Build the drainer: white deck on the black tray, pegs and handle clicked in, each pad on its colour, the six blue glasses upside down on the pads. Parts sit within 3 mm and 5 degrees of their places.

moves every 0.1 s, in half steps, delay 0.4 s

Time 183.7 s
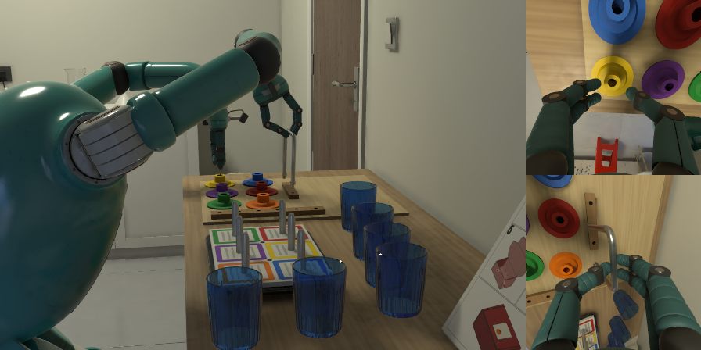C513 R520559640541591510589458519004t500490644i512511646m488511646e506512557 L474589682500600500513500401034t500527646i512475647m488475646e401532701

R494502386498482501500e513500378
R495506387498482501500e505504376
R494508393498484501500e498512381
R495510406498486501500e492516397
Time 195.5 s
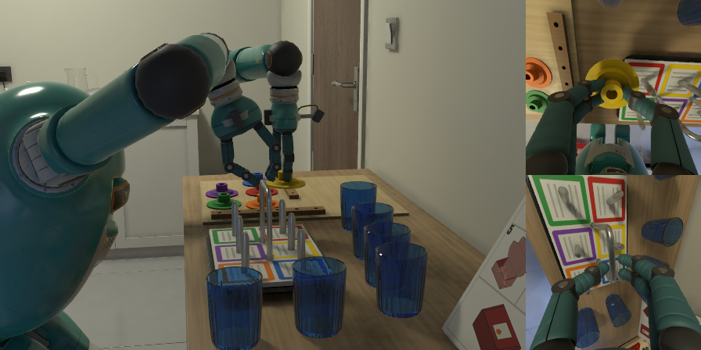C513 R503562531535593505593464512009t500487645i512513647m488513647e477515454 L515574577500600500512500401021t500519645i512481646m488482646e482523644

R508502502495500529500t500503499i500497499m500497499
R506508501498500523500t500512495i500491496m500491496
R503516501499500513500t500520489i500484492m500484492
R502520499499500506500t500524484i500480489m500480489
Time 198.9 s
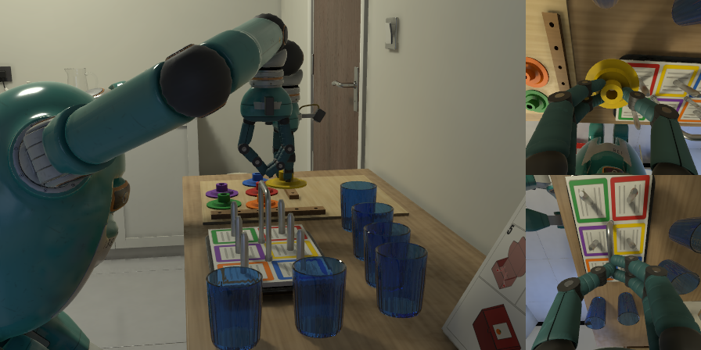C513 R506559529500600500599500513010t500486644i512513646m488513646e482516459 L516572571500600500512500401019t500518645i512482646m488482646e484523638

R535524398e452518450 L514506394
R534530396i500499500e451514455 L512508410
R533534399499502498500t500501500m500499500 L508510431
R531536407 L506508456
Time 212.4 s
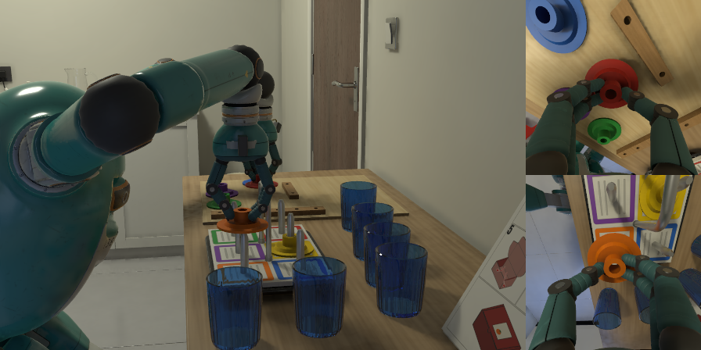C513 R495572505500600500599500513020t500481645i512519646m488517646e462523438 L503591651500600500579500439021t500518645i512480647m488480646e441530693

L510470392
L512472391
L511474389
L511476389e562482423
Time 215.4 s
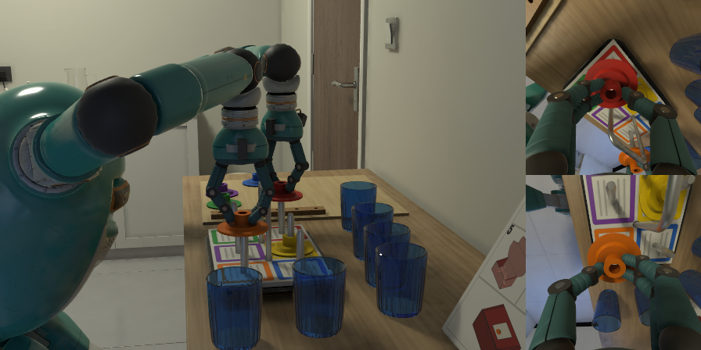C513 R496574505502600502599498512020t500481645i512519646m488517646e461524437 L513575556500600503579501439021t500518646i512480647m488480646e485522624

R498554501 L502556499e506522498
R498544501e502504499 L500548500
R500532500t500508497i500492497m500494498e500496500 L500532500t500492497i500508498m500507498
R500516500t500503499i500497499m500498499e499498498 L500516500500500500500t500497499i500503499m500502499
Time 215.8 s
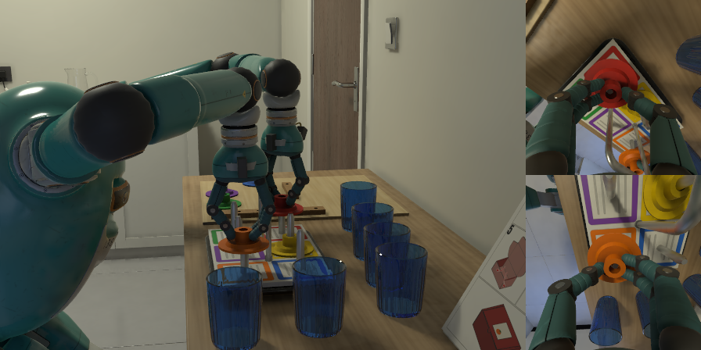C513 R496583505502600502599498513020t500481645i512519646m488517646e461526437 L513584556501600504579502439021t500518646i512480647m488480646e486526624

Rt500499500i500501500m500501500 Lt500501500i500499500m500499500
R500490500t500498500i500502500m500502500 L500492500t500502500i500498500m500498500
R500474500t500497500i500503500m500503500 L500478500t500503500i500497500m500497500
R500456500t500496500i500504500m500504500 L500458500t500504500i500496500m500496500
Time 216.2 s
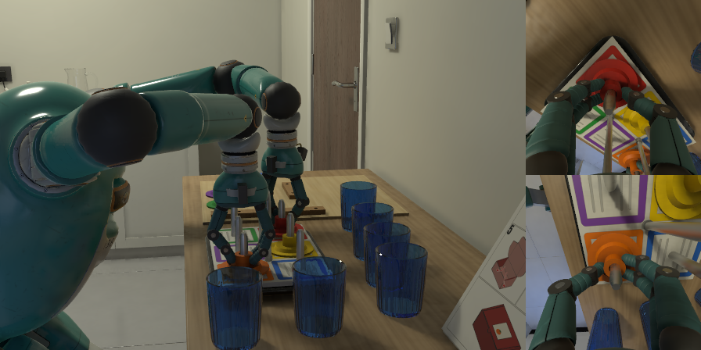C513 R496592505502600502599498513021t500481645i512519646m488517646e462527437 L513593556501600504579502439021t500518646i512480647m488480646e487529624

R500440500t500494500i500505500m500507500 L499444503t500508500i500494500m500494500
R500426504t500495500 L498438515500502500500i500496500m500497501
R500418514t500498500i500501500m500502500 L497442533500504500500t500503500i500499500m500500501
R498416530 L494454558500506500500i500501500m500501500
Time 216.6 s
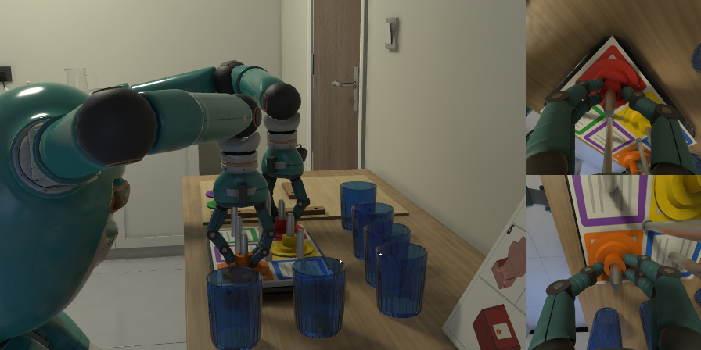C513 R495589505502600502599498513026t500478645i512522646m488520646e461526437 L513590556501600504579502439027t500521646i512477647m488477646e487527624

R495422548 L492470581500508500500
R493440571e555468550 L489486599498510501500
R490460589 L488496609499510503500
R487480600 L489500613501510502500
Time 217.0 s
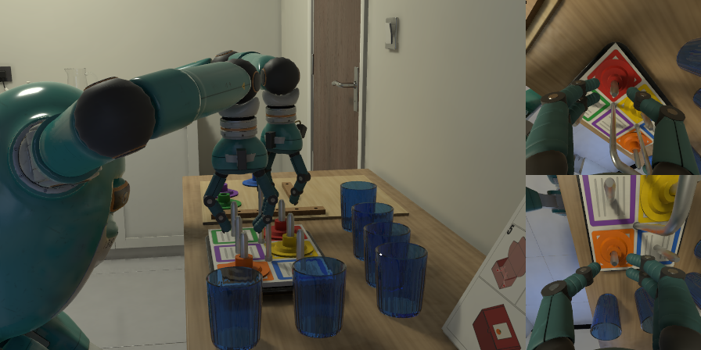C513 R495572507502600502599498513036t500473645i512526647m488526646e463522439 L513578561501600504578501437037t500528646i512473647m488474647e484521631

R487494607 L489500613500510500500
R487502610501500502500e565476596 L489502613500512500500e450502593
R486508613501500502500e557476601 L489504613501512502500
R487516610 L488504612501510502500
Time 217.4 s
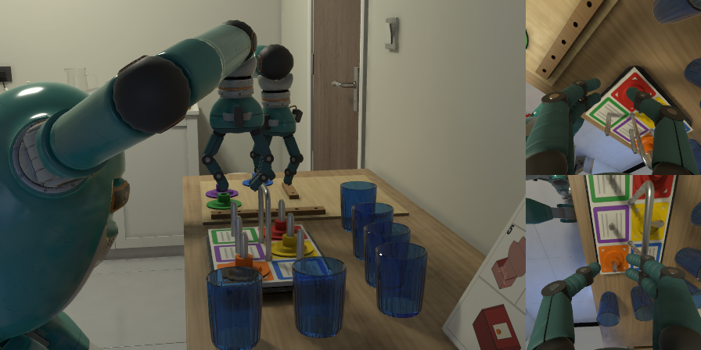C513 R493561523502600501599498513035t500473645i512526647m488525646e477516453 L511575582501600503573501432036t500527646i512474647m488475647e479521652

R487524607500500500500 L488506612498510501500
R487530607 L488510612498512501500
R487534607 L489512613500512500500
R486536606501500502500e522506607 L489512611500510500500
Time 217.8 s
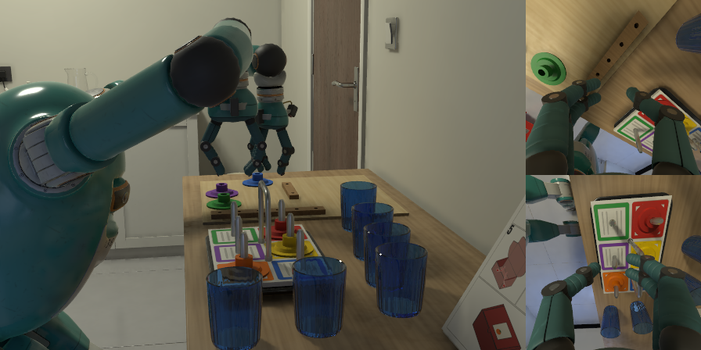C513 R490562547501600501599499513035t500473645i512526647m488525646e490511474 L508575607501600503567501426036t500527646i512474647m488475647e467523671

R486536606e513506607 L489514611500510500500
R486536606e506510607 L489516611501510502500
R488536605e501516606 L488520612501510502500
R489536606e493520606 L488522612500512500500
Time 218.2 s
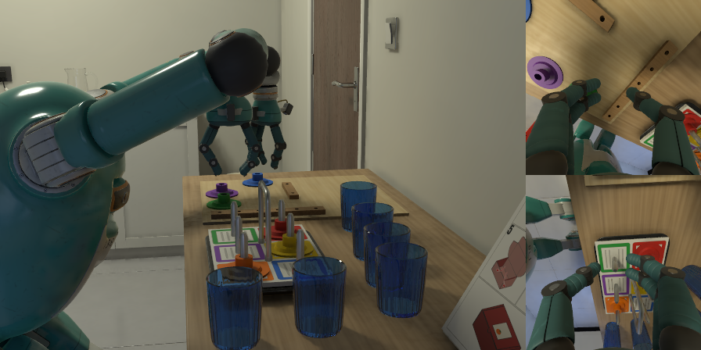C513 R487568570501600500599499513035t500473645i512526647m488525646e497512498 L506578631501600501561501421036t500527646i512474647m488475647e452526686

R487536607e486524606 L488522609500512500500
R486536606500500500500e478526604 L489524606500510500500
R488536605e470526602 L490524601500510500500
R489534599 L492522585500508500500
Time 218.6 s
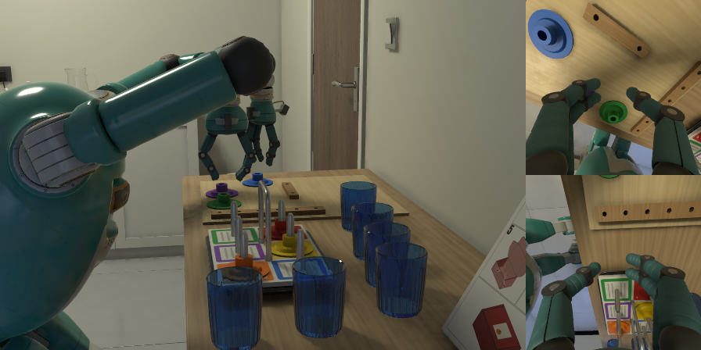C513 R484576593500600500599500512035t500473645i512526647m488525646e497515522 L503581655500600501554501416036t500527646i512474647m488475647e437528694

R489530592 L494518565500506500500
R491524572 L497510540502504499500
R493516549 L497504518
R497508525 L499502506
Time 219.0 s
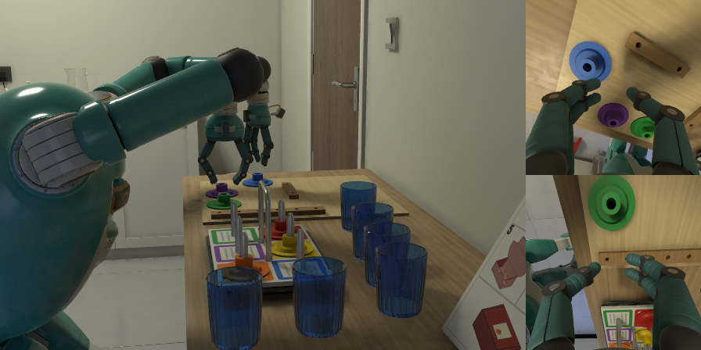C513 R482584615500600499599500512035t500473645i512526647m488525646e490521544 L501586677500600500548500412036t500527646i512474647m488475647e428529698

R499504510
hold
hold
hold
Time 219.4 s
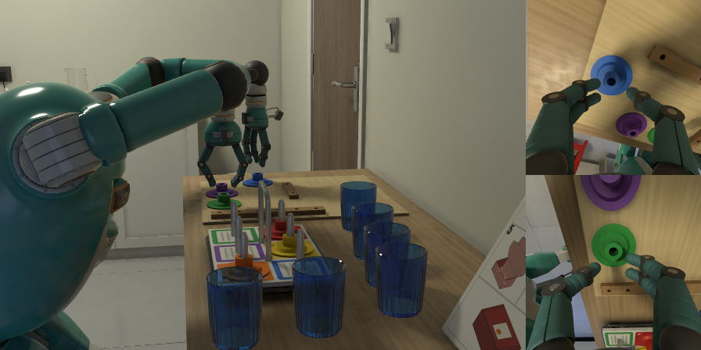C513 R480588629500600500599500512035t500473645i512526647m488525646e485526555 L500589685500600500546500411036t500527646i512474647m488475647e426529698

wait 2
R500504500 L500506500
R498510501 L500516500
R498520501 L500530500
R498530501t500504500i500496500m500497500 L502538499t500495500i500505500m500504500
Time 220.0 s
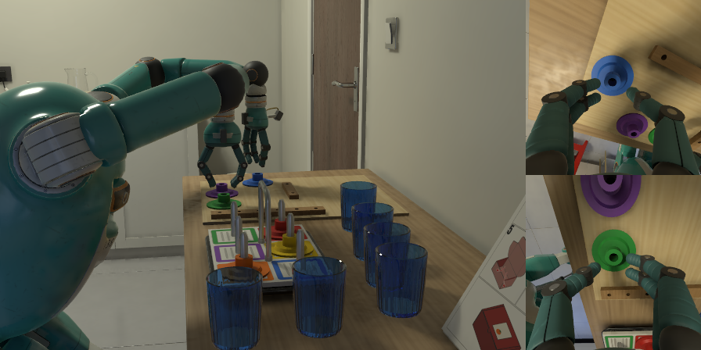C513 R480589630500600500599500512035t500473645i512526647m488525646e485526555 L500589685500600500546500411036t500527646i512474647m488475647e426529698

R498534501i500495500m500496500 L500538500t500494500i500506500m500505500
R498530501t500505500i500495500m500496500 L500532500t500494500
R500520500t500504500i500495500m500496500 L500520500t500494500i500506500m500505500
R502510499t500504500i500495500m500496500 L500510500t500494500i500506500m500505500
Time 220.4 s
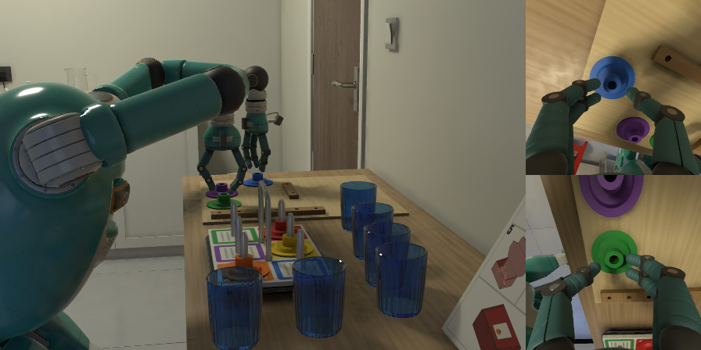C513 R479593630500600500599500512033t500474645i512525647m488524646e485529555 L500594685500600500546500411034t500526646i512475647m488475646e426530698

R500504500t500499500i500498500m500496500 Lt500499500i500502500m500505500
R500502500t500499500i500501500m500496500 Lt500496498i500503498m500502499
Rt500502499i500498499m500499500 Lt500491496i500506497m500505498
R500498500t500508498i500494498m500498499 L500498500t500486495i500509497m500507497
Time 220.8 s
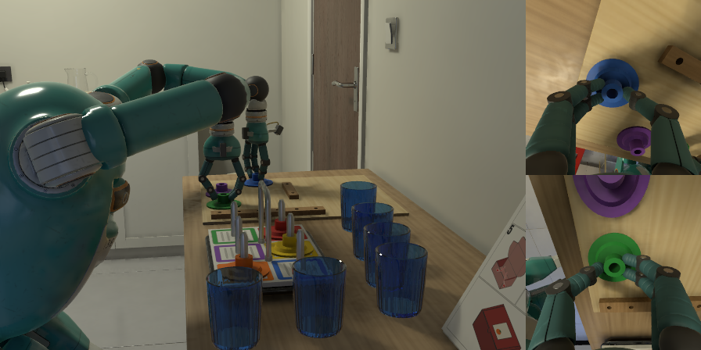C513 R479597630500600500599500512024t500479645i512520647m488520646e485531556 L500599685500600500546500411022t500520646i512481647m488480647e426531698

R500490500t500511497i500493498m500497499e497488499 L501488497t500487495m500508497
R501482497t500509497i500493498m500496498 L501478494i500510497
R503470486m500495498 L504468483m500509497
R505460471i500492498 L508460467t500489496
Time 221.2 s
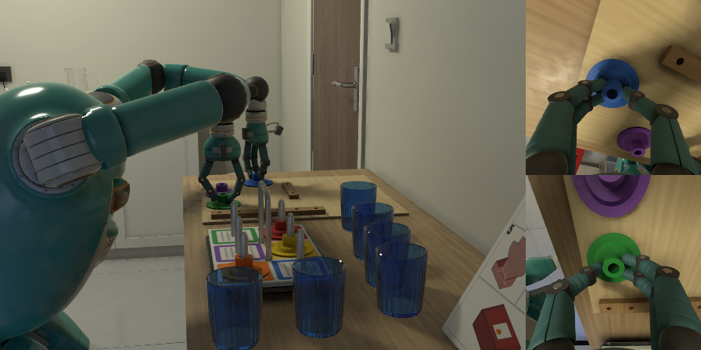C513 R479597630500600500599500512023t500479645i512519646m488518646e485531556 L500599685500600500546500411020t500519645i512482646m488481646e426531698

R507454448t500507498 L513456442e527488490
R508452426 L519452424e536486487
R512450410t500508498 L522452408
R514452402 L523454401498500501500
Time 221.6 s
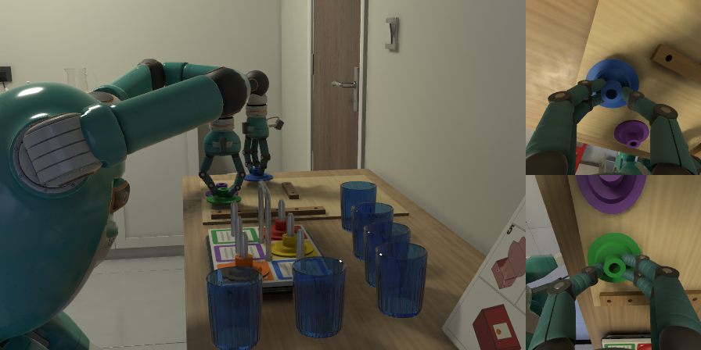C513 R480591627500600500599500512021t500481645i512519647m488518646e487527552 L501593681500600500546500411019t500518645i512481647m488481646e427530698

R513454397t500510496i500491497m500494498e525466401 L524456400
R513456397t500511496i500490497m500493498e517466399 L524458400
R513456397e511472398 L525460397500498500500
R512456395i500489496e506478397 L525460397e567480453
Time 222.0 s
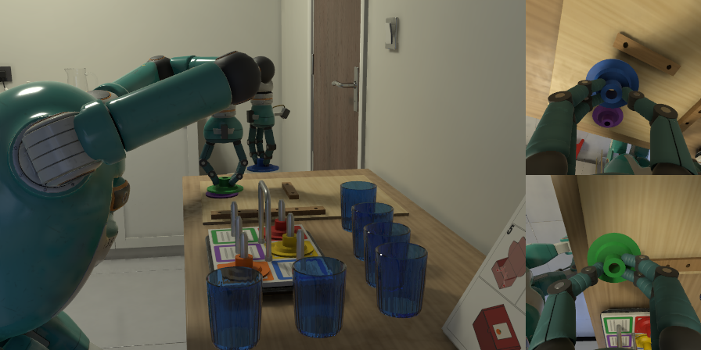C513 R482581609501600501599499512021t500480645i512519647m488518646e494519535 L505583662500600500546500411019t500518645i512481647m488481646e437528694

R512458395e499482397 L525462397e567478448
R513458397e492484397 L524464395498500501500e565480442
R513460397e485488398 L525466394e565482435
R515460396e480492397 L525468394e561482428
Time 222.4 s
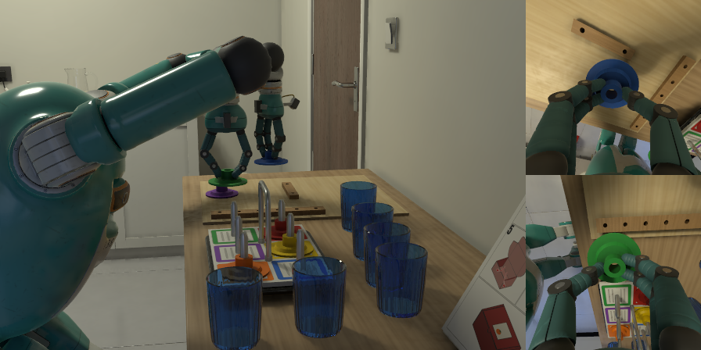C513 R485572587500600501599500512020t500481645i512519647m488517646e497513512 L511574640500600500546500411019t500518645i512481647m488481646e452525686

R514460394e474496398 L525470394499498498500e558482423
R514462394t500509497i500491497m500495498e465500399 L525472394e554482421
R514470394t500508498i500492498m500496499e459504401 L524474392e549482412
R513478393t500507498 L524476392e545484406
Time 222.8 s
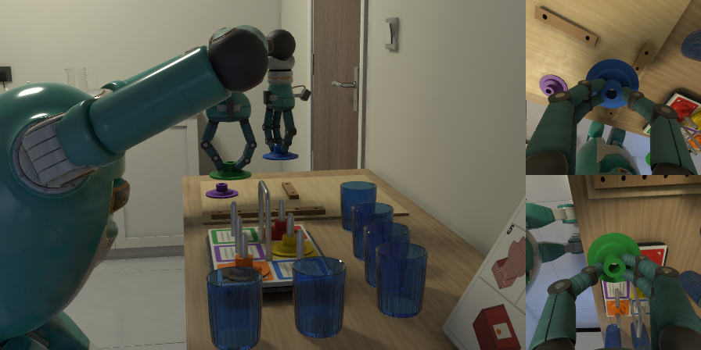C513 R488563564500600501599500512020t500481645i512519647m488517646e494510489 L516566618500600500547500411019t500518645i512481647m488481646e466521672

R513484390 L526478391e540486399
R513490390 L526480391498498501500e532488397
R513492393 L524482392
R513494400 L525486397
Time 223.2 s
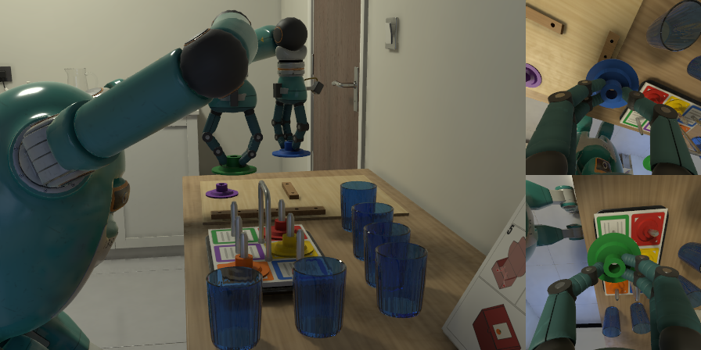C513 R491556541500600501599500512021t500480645i512519647m488518646e485511467 L521561595500600500547500412019t500518645i512481647m488481646e477517653

R511494420 L522488411
R508496445 L518492427
R505498471 L511494453
R503500489 L506498475
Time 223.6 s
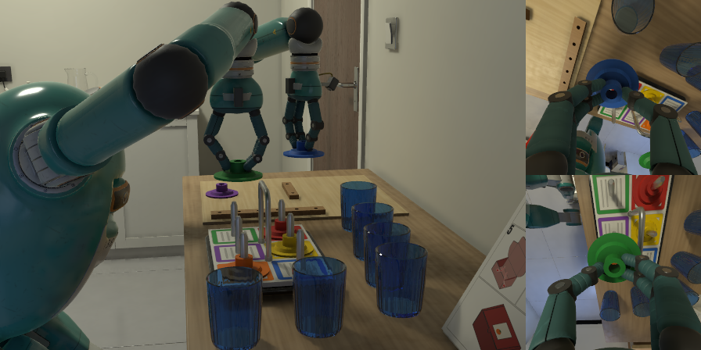C513 R494554518500600501599500512021t500480645i512519647m488518646e473516449 L527557572499600500548500412019t500518645i512481647m488481646e482515630

R501500497 L504498491
hold
hold
hold
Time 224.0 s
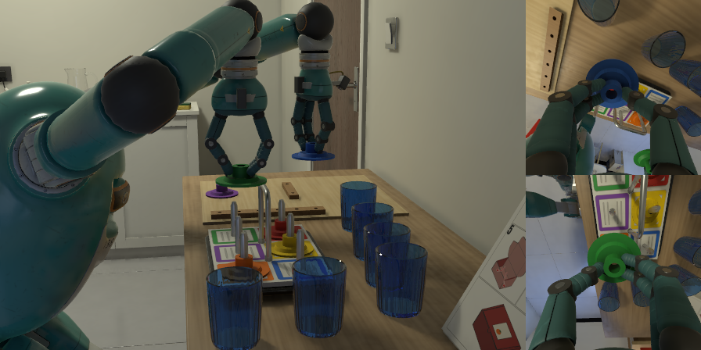C513 R495554510500600500599500512021t500480645i512519647m488518646e468518444 L529555560500600500548500412019t500518645i512481647m488481646e483515616

B500500496
B500500484
B500500468
B500500452
B500500440
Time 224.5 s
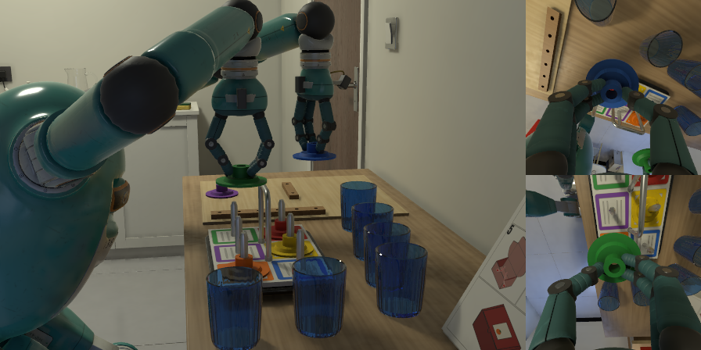C513 R495554510500600500599500512021t500480645i512519647m488518646e467518444 L530555560500600500548500412019t500518645i512481647m488481646e483515615

B500500433
B500500432
B499500436
B499499444
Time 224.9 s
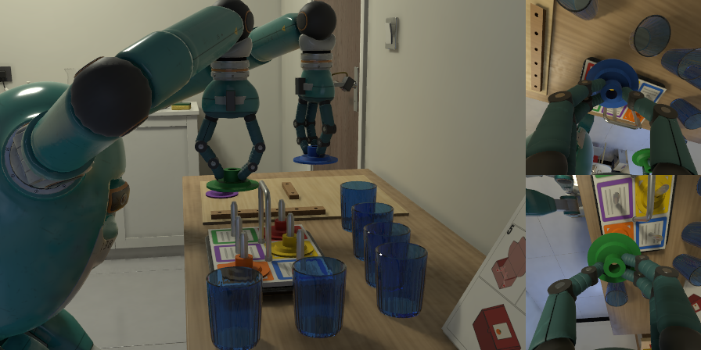C513 R490554501500600500600500504021t500480645i512519647m488518646e457518438 L529555548500600500541500409019t500518645i512481647m488481646e487515608

B500499457
B500500473
B500501489
hold
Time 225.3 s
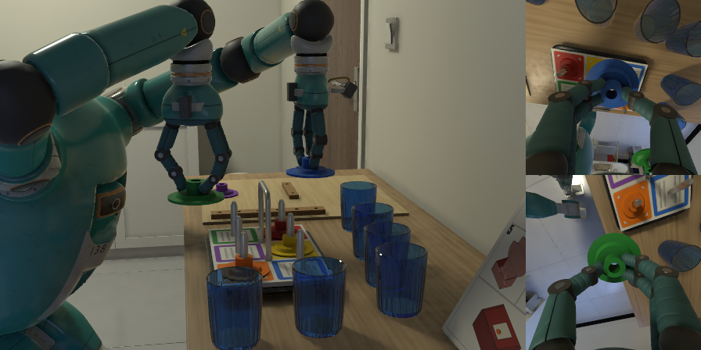C513 R475554481500600500598500482021t500480645i512519647m488518646e426518425 L523555518500600500520500402019t500518645i512481647m488481646e495515583

hold
hold
hold
hold
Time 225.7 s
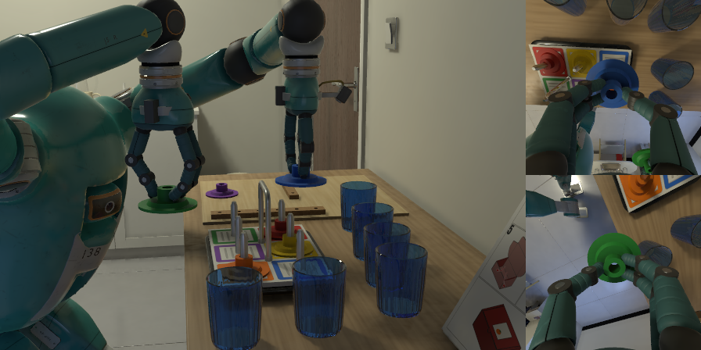C513 R469554475500600500597500475021t500480645i512519647m488518646e419518424 L520555509500600500513500401019t500518645i512481647m488481646e497515578

R500502500 L500502500
R498512501 L500512500
R498526501 L499526498
R498548504 L500548496
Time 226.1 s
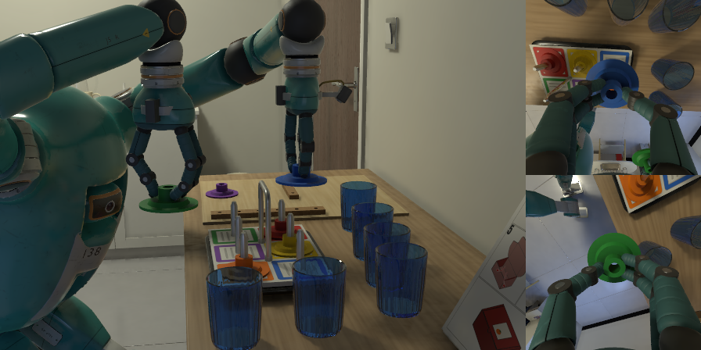C513 R469554475500600500597500475021t500480645i512519647m488518646e420518424 L520555509500600500513500401019t500518645i512481647m488481646e497515578

R498568504 L498566494
R497572502 L500568496
R497562502m500496499 L499556498
R498540504 L499536498
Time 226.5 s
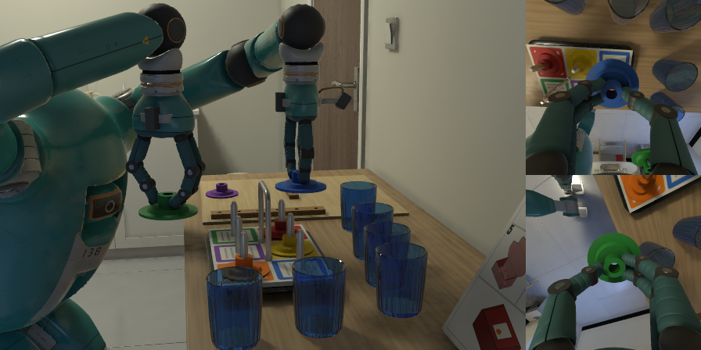C513 R469560476500600500597500475021t500480645i512519647m488518646e419519423 L520561509500600500513500401019t500518645i512481647m488481646e498518579

R499520503 L499516498
R498506501 L499504498
hold
R500500500i500491497
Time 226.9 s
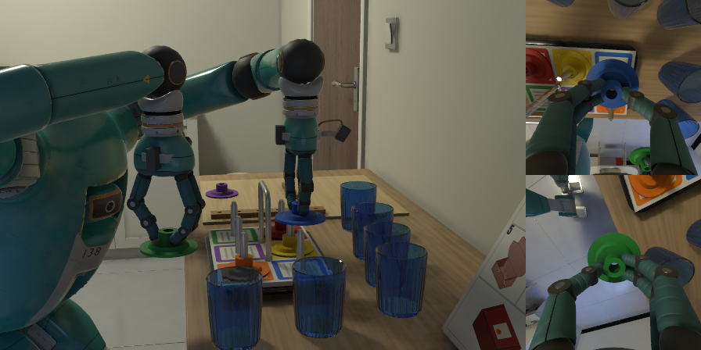C513 R469573476500600500597500475021t500480645i512519647m488518646e418523422 L519573508500600500513500401019t500518645i512481647m488481646e501524581

hold
hold
L500500500
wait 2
R503490508 L500502500502500499500
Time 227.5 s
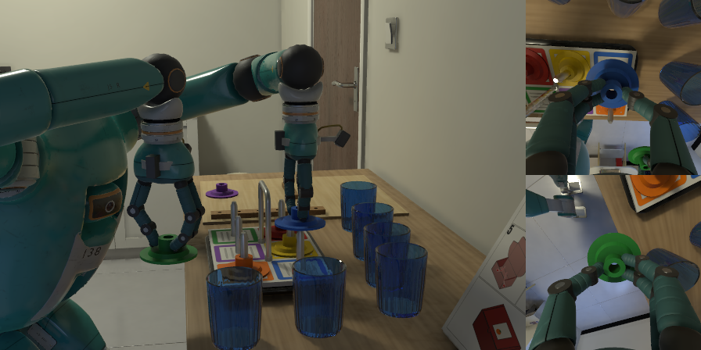C513 R468574477500600500597500475021t500480645i512519647m488518646e418523422 L519574508500600500513500401019t500518645i512481647m488481646e501524580

R505478518 L500502500503500498500
R508462535 L499506498502500496500
R515448550 L499510498502500496500
R517440560e561468533 L500520500503500498500
R518442562e558464536 L500528500503500498500
R513456551 L499540498
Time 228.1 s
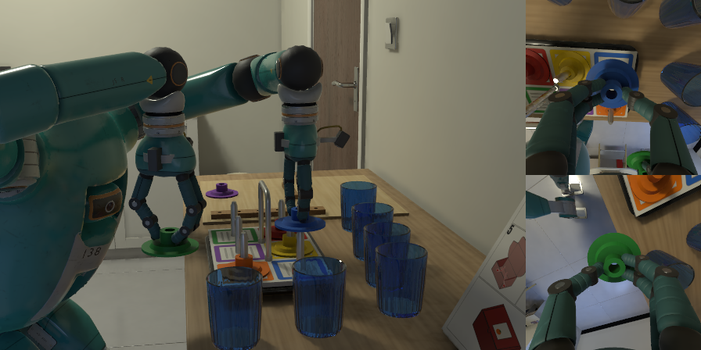C513 R469569480500600500597500475021t500480645i512519647m488518646e422522423 L519574508501600501513501401019t500518645i512481647m488481646e501524580

R510472534 L499550498
R505486518 L500556500
L500554500
L500544500
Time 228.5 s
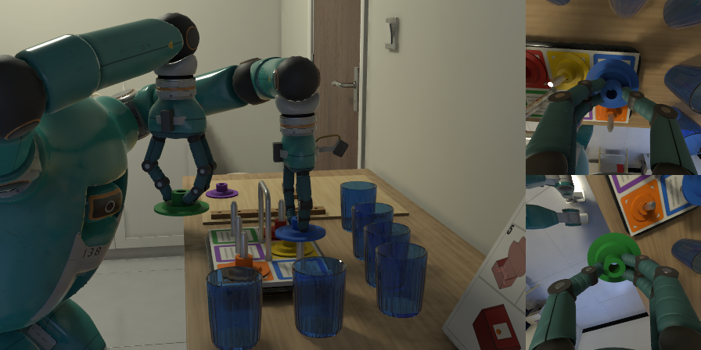C513 R473557493500600500597500475021t500480645i512519647m488518646e434515430 L519580508503600503513503401019t500518645i512481647m488481646e501526579

L499532498t500492498i500508498m500508498
L500518500t500497499i500503499m500503499
L500506500t500501500i500499500m500499500
L500492500t500502500i500498500m500497500
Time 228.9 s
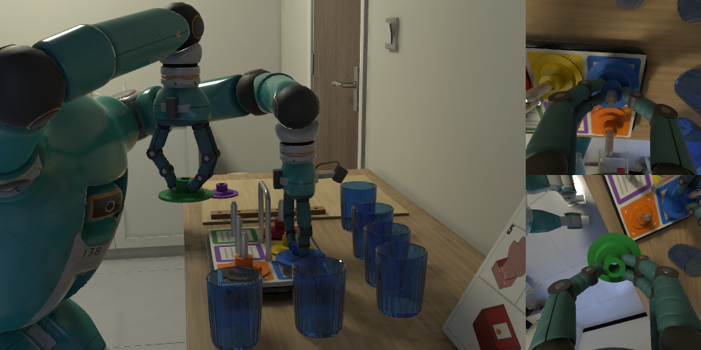C513 R473556495500600500597500475021t500480645i512519647m488518646e436514432 L519591508503600503513503401019t500518645i512481647m488481646e503532580

L500478500t500503500i500497500m500496500
L501458502t500504500i500496500m500496500
L502442503t500507500i500493500m500494500
L504436514i500495500m500496500
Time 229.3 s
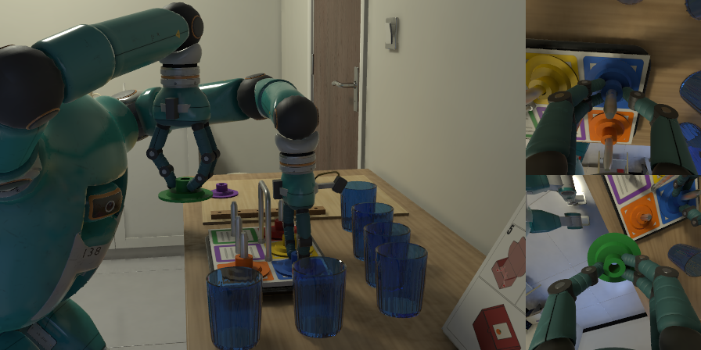C513 R473556495500600500597500475021t500480645i512519647m488518646e436514432 L519593508503600503513503401023t500520646i512480647m488480646e503533580

L507440533
L514452560
L520464580
L525476596
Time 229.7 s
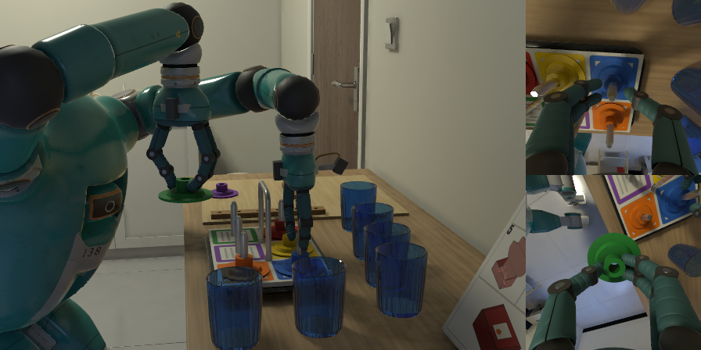C513 R473556495500600500597500475021t500480645i512519647m488518646e436514432 L520582509503600503513503401035t500526646i512474647m488474647e502528581

L527486606
L527490611498500501500e509492608
L527490611e501492606
L526490609
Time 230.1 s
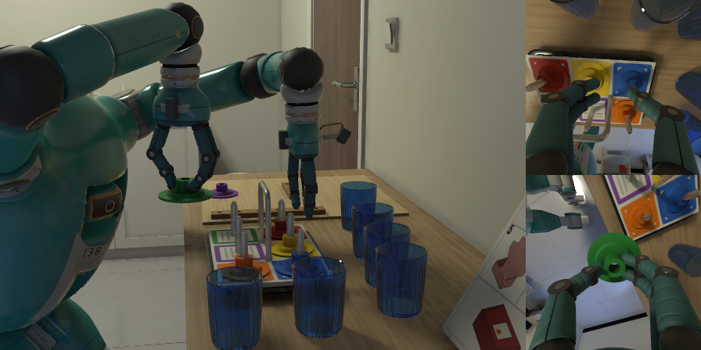C513 R473556495500600500597500475021t500480645i512519647m488518646e436514432 L523574525503600503513502401037t500528646i512473647m488473647e505523596

L526492609501500502500
L529494609
L527498611
L527500611501500502500
